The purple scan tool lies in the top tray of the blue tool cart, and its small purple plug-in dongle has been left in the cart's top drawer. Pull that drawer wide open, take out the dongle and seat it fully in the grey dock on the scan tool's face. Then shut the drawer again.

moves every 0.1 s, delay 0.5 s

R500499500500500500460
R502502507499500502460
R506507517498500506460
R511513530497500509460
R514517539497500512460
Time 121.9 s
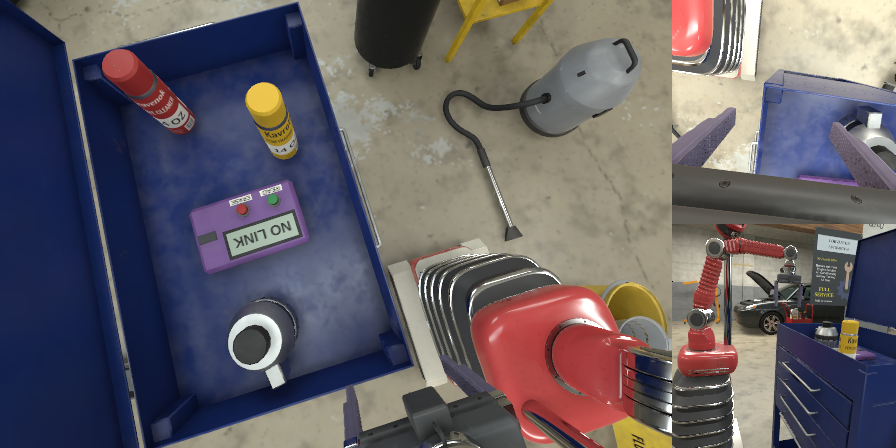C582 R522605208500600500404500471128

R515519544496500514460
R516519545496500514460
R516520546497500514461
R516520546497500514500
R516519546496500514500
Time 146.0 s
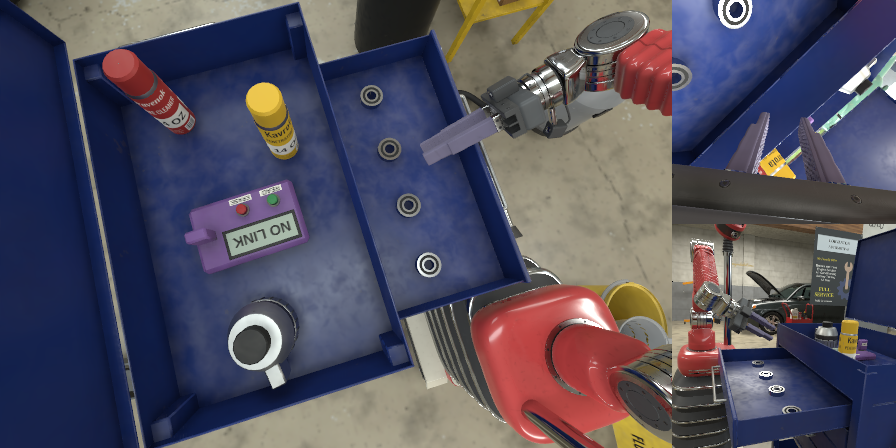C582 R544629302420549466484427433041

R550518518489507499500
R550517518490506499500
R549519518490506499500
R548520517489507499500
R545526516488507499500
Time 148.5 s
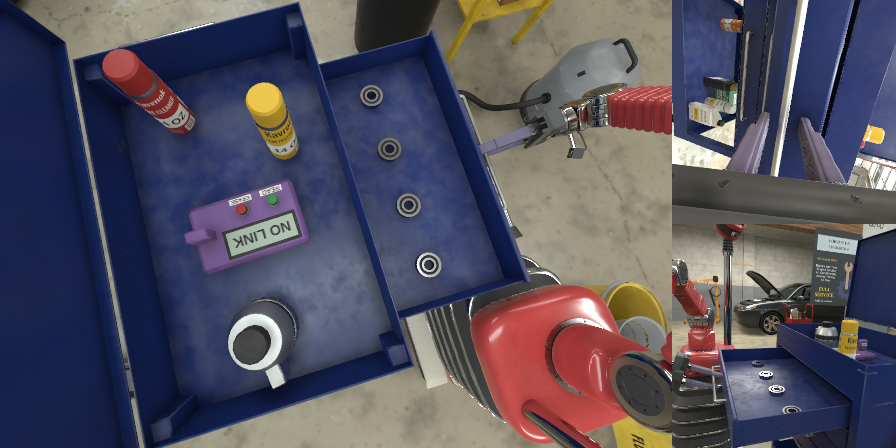C582 R589673319410534473467406490041

R451499485
R451499485
R451499485
R451498485
R451498485
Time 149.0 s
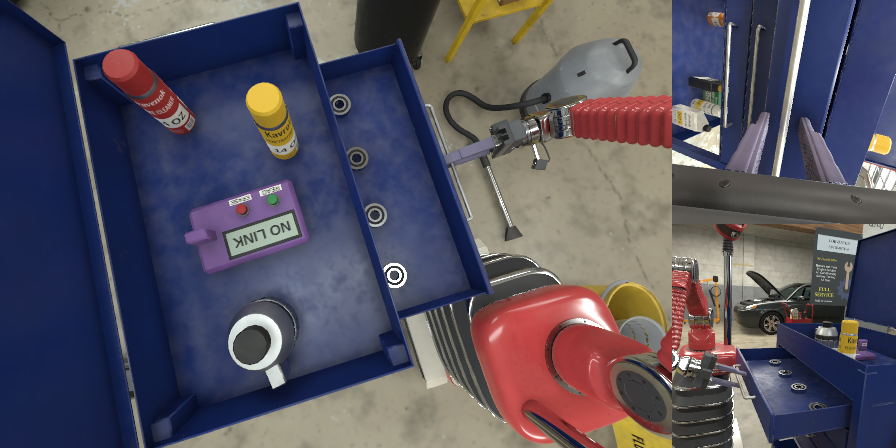C582 R566674312410534473468406490041

R451498485
R453498485
R456498486
R463499489
R470499491
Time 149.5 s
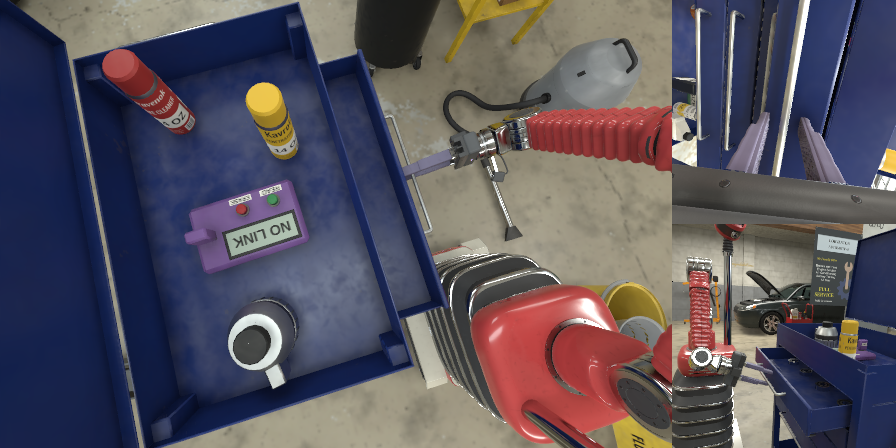C582 R540674304410534473467406490040

R479498493
R484498495
R487498495
R488498496
R492499497
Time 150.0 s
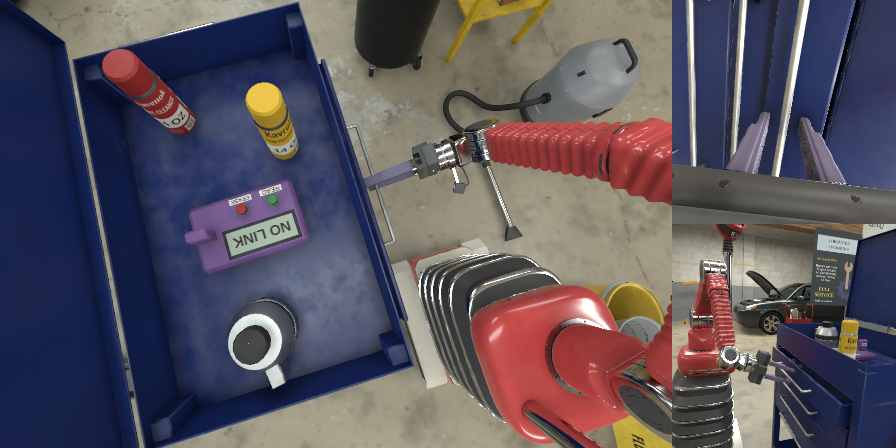C582 R518674298410534473467406490041

hold
R497500498500500500500
hold
R499499499
R509495502
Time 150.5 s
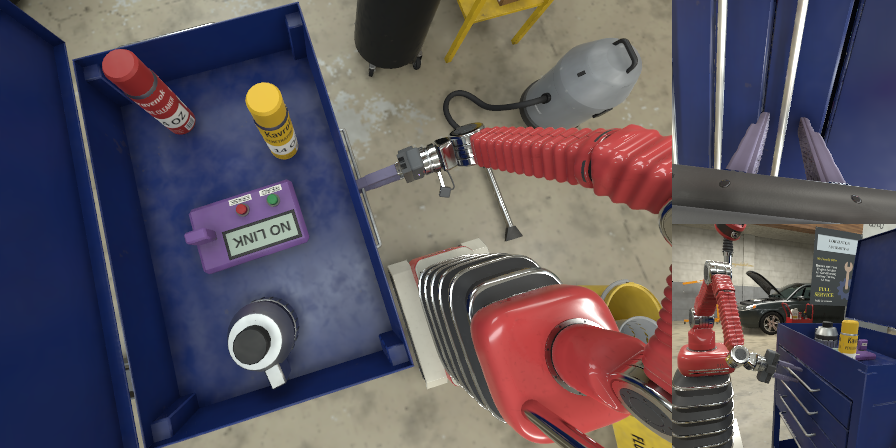C582 R511673296410534473467406490040

R521490506500500499530
R534484510
R541480512
R542476512
R538474511
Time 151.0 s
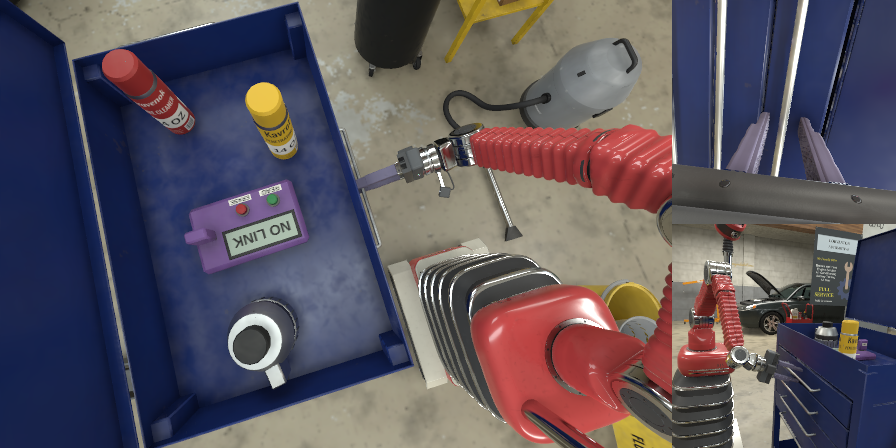C582 R511673296410534473468406490040

R529478508
R521484505
R511492503
R504496501
hold
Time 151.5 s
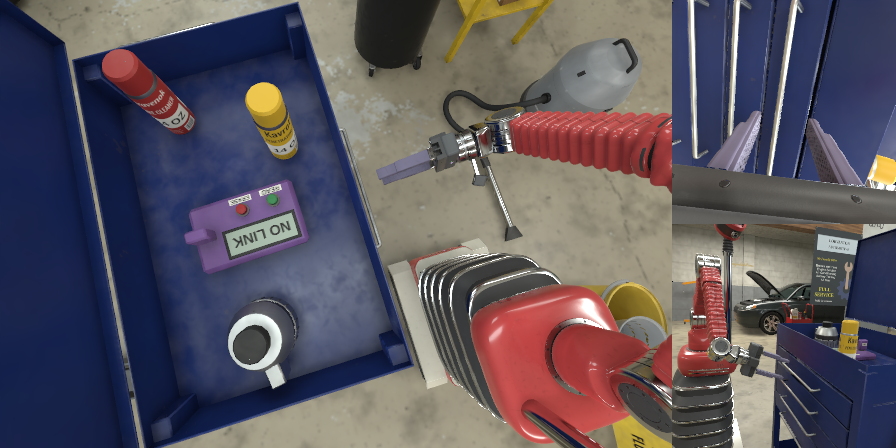C582 R529664301410534474467406490067

hold
hold
hold
hold
hold
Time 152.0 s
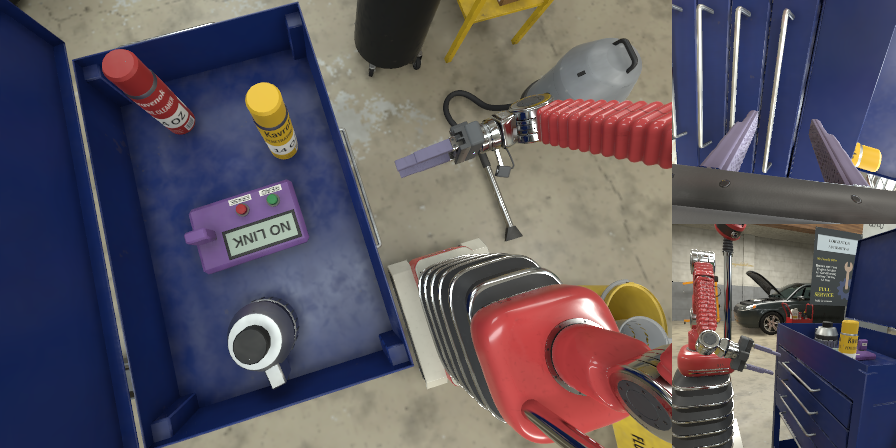C582 R536659303410534473467406490070

hold
hold
hold
hold
hold
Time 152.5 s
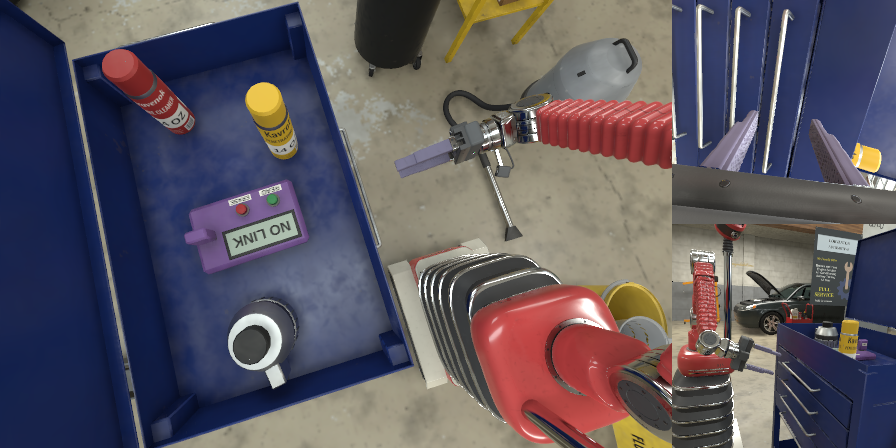C582 R536659303410534473467406490070

hold
hold
hold
hold
hold
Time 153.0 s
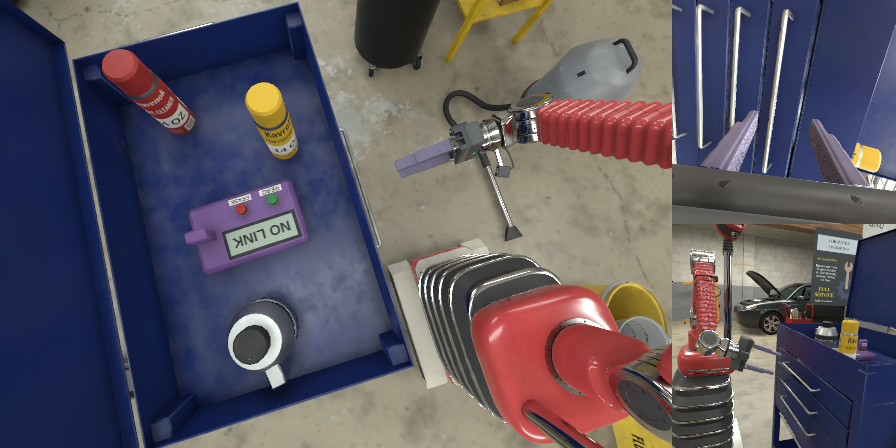C582 R536659303410534473467406490070

done
